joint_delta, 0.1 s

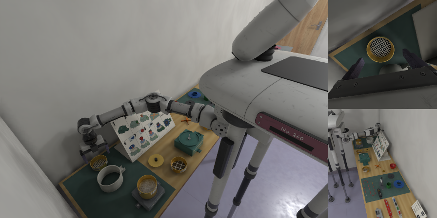R joints -22 93 -102 59 -81 81 -100, 657 510 79, -1 0 -100, 0 -100 0, 110. Torso joints 643. Base. Camera -68 524 814, 68 -45 -57, -57 -82 -4

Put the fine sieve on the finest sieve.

R492483492483490483493500 B500500500
